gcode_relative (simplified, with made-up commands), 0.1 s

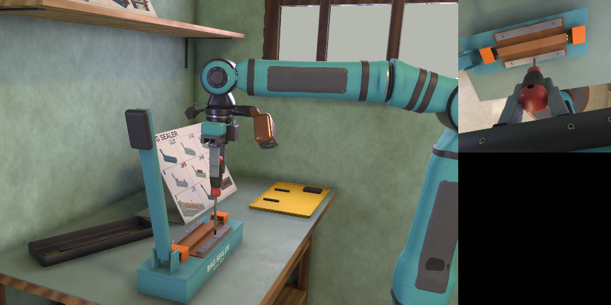R 460 231 1046, 0 0 -100, 32 -95 0, 31. Camera -184 1004 1305, 61 -77 -21, -78 -63 3

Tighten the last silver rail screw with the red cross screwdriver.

G91 G1 X-0.3 Y0.8 Z-0.1 A0.0 B0.2 C-10.9 S21.6
